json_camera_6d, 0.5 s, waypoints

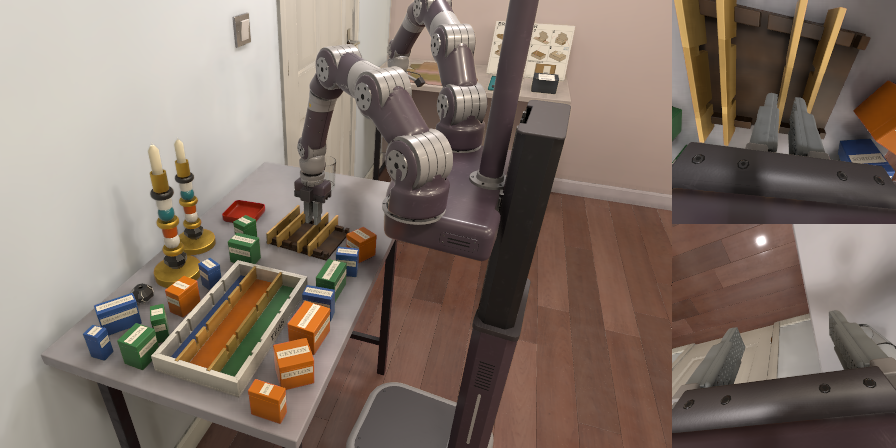R 206 -384 1709, -1 85 53, -42 47 -77, 94. L -67 -16 1421, -1 85 52, 90 23 -37, 17. Base. Camera 813, 1 -85 -53
{"right": {"position": [0.206, -0.384, 1.709], "rotation": [0.906, 0.228, -0.357, -0.424, 0.474, -0.772], "gripper": 0.094}, "left": {"position": [-0.067, -0.016, 1.421], "rotation": [0.433, -0.467, 0.771, 0.901, 0.231, -0.366], "gripper": 0.017}, "base": [0.000, 0.000, 0.000]}

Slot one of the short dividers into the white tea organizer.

{"right": {"position": [0.206, -0.384, 1.709], "rotation": [0.906, 0.229, -0.357, -0.424, 0.475, -0.772], "gripper": 0.094}, "left": {"position": [-0.067, 0.015, 1.442], "rotation": [0.432, -0.473, 0.768, 0.902, 0.235, -0.363], "gripper": 0.017}, "base": [0.000, 0.000, 0.000]}
